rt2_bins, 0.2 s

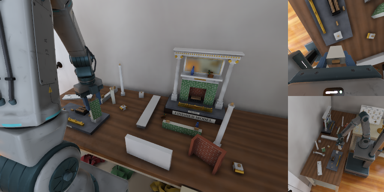R 391 168 152, 0 0 -100, 95 -30 0, 50. Base. Camera -16 -258 525, 79 33 -52, 37 -93 -2

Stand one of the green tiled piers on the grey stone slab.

0 119 138 128 128 128 99 163 128 128 128
